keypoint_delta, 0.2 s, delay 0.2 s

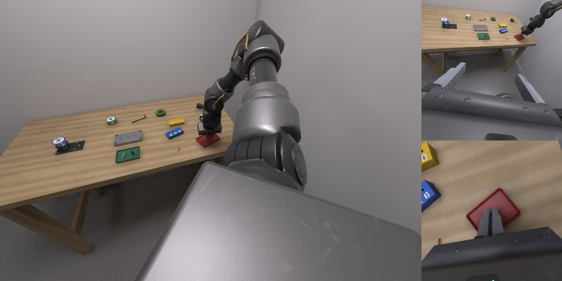R -14 592 662, -9 89 44, 98 0 19, 5. L -370 307 6, 8 55 83, 100 -1 -9, 110. Camera 625, 0 69 72, 100 0 0

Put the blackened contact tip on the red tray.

R500501500484500497514500503 L500500500
